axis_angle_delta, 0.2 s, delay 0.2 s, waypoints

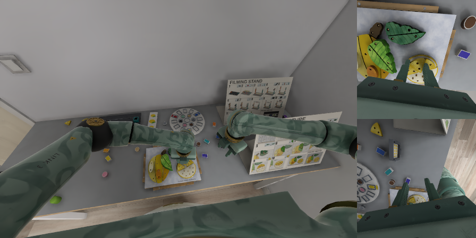R 329 -258 147, 0 -1 -100, -94 -34 0, 42. L 339 -65 52, 0 1 -100, -17 -99 -1, 34. Base. Head -8 50. Camera 113 -11 668, 64 -9 -77, -14 -99 0

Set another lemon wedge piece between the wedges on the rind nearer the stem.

right position: 0.0 0.0 0.0; rotation: 0.19 -0.45 0.87 0.5
left position: 0.0 0.0 -0.4; rotation: -0.87 0.13 0.48 0.5; gripper: 2.1
base: 0.0 0.0 0.0
head: -0.2 0.1
